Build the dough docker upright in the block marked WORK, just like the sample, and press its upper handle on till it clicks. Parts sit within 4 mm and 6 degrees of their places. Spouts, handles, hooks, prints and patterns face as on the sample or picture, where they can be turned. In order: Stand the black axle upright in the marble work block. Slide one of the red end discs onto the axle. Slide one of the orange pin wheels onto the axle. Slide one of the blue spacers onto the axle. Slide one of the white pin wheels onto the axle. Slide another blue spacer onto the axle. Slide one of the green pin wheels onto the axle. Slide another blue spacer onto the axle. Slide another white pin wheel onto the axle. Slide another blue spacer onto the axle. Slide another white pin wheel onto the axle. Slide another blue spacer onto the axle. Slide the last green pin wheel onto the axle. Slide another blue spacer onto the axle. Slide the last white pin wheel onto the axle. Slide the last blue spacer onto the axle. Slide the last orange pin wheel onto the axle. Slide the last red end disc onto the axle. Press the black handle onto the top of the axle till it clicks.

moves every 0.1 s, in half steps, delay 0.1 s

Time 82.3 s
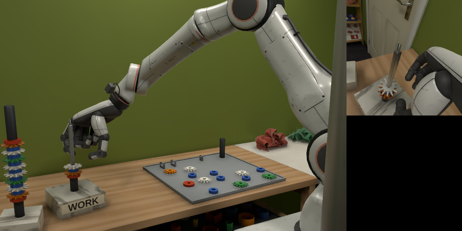C511 R430578497483594471409496541030t523531656i523602658m509562606r486558593l470556585e546478446

R591510550500508500500
R597512546499510498500
R599514544499510498500
R599514541499510498500
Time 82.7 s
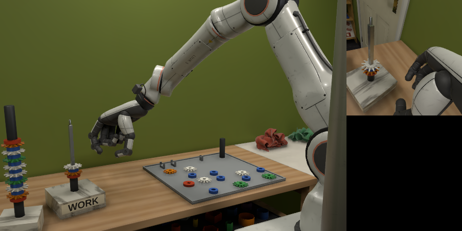C511 R450580510481594472412496547030t523531656i523602658m509562606r486557594l470556585e554475448

R601516540499510498500
R601516540499512498500
R599516539499512496500
R599516539499512496500
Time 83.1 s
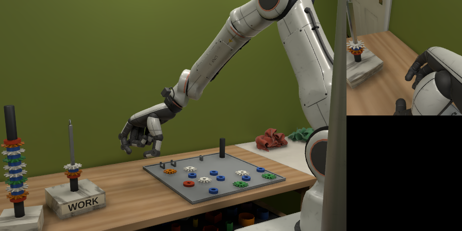C511 R472584519478594473416496555030t523531656i523602658m509562606r486557594l470556585e562472448

R599516539499512498500
R601516537499512498500
R599516539499512496500
R601518540499512496500
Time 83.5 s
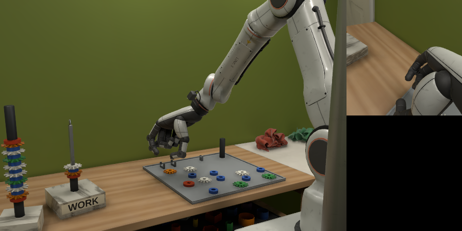C511 R493588528476594475422497563030t523531656i523602658m509562606r486557594l470556585e569471449

R599520539500512497500
R597520538499510498500
R597522538499510498500
R590528536500508497500
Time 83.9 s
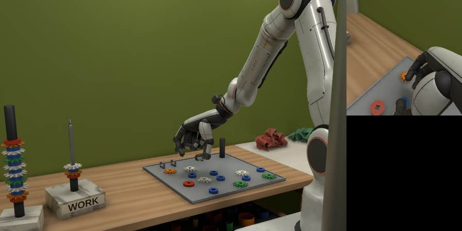C511 R515592537475594476428498569030t523531656i523602658m509562606r486557594l470556585e576472453

R578532530500506497500
R557538521
R538540513500502497500
R522538508500502497500
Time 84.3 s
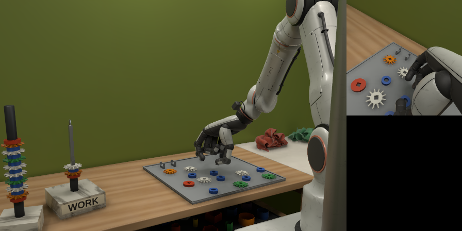C511 R532599544474594477431499573030t523531656i523602658m509562606r486557594l470556585e581475459

R507530502
R502516499
hold
hold
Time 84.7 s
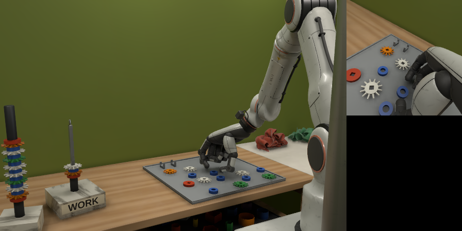C511 R535606545475594477432500573030t523531656i523602658m509562606r486557594l470556585e581478464

hold
hold
hold
R498500497
hold
